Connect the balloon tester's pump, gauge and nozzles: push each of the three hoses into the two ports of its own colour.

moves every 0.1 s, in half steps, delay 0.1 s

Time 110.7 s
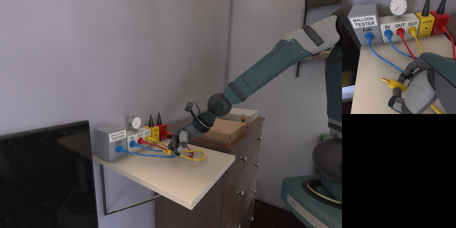C511 R499563392450576459469529591001t518534606i519556608m506545562e606467363

R494488611471556495500
R492498612471554495500
R488504610474552494500
R487508607476550495500
R485516598478544494500
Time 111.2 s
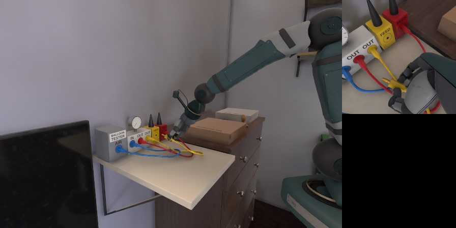C511 R496560419435569469515552584001t518534606i519556608m506545562e596469370

R483522585483536494500
R480528568488524496500
R479530552493514496500
R484524532496508498500
R490514520
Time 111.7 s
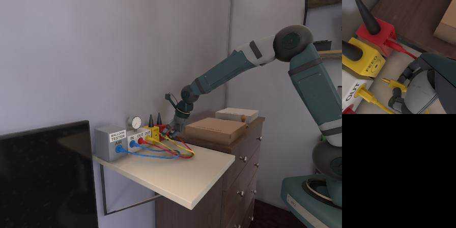C511 R491566439430568478539562568001t518534606i519556608m506545562e583475382

R496506509
Rt502518490i503483490
hold
hold
hold
hold
